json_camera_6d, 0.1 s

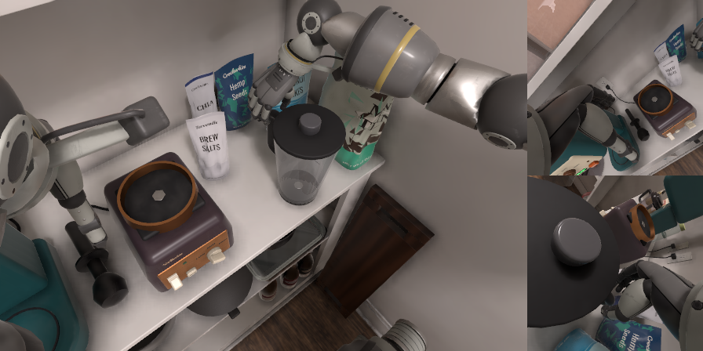R 23 -131 665, 1 28 96, -79 59 -17, 32, tips 13 17 104, 18 62 105, 3 62 105, -10 62 102, -23 71 92. L -171 19 294, -1 58 82, 61 65 -45, 81, tips 13 10 103, 18 -89 104, 3 -89 105, -11 -90 102, -24 -88 86. Camera 652, 1 -58 -82
{"right": {"position": [0.023, -0.131, 0.665], "rotation": [0.618, 0.753, -0.226, -0.786, 0.593, -0.171], "gripper": 0.032, "thumb": [0.013, 0.017, 0.104], "index": [0.018, 0.062, 0.105], "middle": [0.003, 0.062, 0.105], "ring": [-0.010, 0.062, 0.102], "little": [-0.023, 0.071, 0.092]}, "left": {"position": [-0.171, 0.019, 0.294], "rotation": [0.792, -0.492, 0.361, 0.610, 0.652, -0.451], "gripper": 0.081, "thumb": [0.013, 0.010, 0.103], "index": [0.018, -0.089, 0.104], "middle": [0.003, -0.089, 0.105], "ring": [-0.011, -0.090, 0.102], "little": [-0.024, -0.088, 0.086]}}

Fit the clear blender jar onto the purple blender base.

{"right": {"position": [0.022, -0.128, 0.673], "rotation": [0.614, 0.756, -0.226, -0.789, 0.595, -0.152], "gripper": 0.026, "thumb": [0.013, 0.020, 0.104], "index": [0.018, 0.057, 0.105], "middle": [0.003, 0.057, 0.105], "ring": [-0.010, 0.057, 0.102], "little": [-0.023, 0.075, 0.091]}, "left": {"position": [-0.171, 0.019, 0.294], "rotation": [0.793, -0.492, 0.360, 0.610, 0.652, -0.451], "gripper": 0.081, "thumb": [0.013, 0.010, 0.103], "index": [0.018, -0.089, 0.104], "middle": [0.003, -0.089, 0.105], "ring": [-0.011, -0.090, 0.102], "little": [-0.024, -0.088, 0.086]}}
